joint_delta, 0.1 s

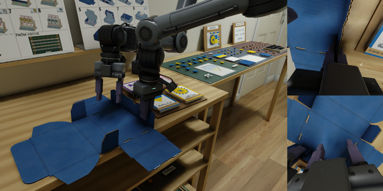R joints 24 -12 -2 80 -11 -92 -25, 600 -93 96, 21 19 -96, 66 -75 0, 59. L joints 77 3 -107 66 -67 -8 67, 507 -1 42, 6 0 -100, -100 -4 -6, 11. Torso joints 558. Base. Camera 913 476 423, -57 -69 -44, -78 62 3

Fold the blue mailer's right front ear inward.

R437524487594531477551497 L496483503499491497511489
